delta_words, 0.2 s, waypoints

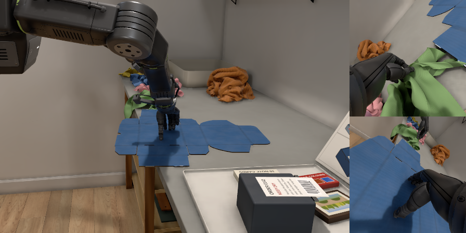R -24 377 1090, 1 100 3, 16 -3 99, 81, tips 13 -8 103, 18 89 104, 2 89 106, -11 90 102, -24 88 86. L -66 345 1459, -3 100 0, -99 -2 -11, 0, tips 28 -51 99, 17 -54 105, 4 -39 102, -11 -44 103, -23 -46 92. Base. Camera 390, 1 28 96, 100 -3 0

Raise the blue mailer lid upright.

R left 1 down 14 near 4 ccw 1 close 11t494504500i500500500m502488502r500500500 L right 27 down 1 near 9 ccw 1 open 1t490483489i500518493m500501499l500500500 B500500500
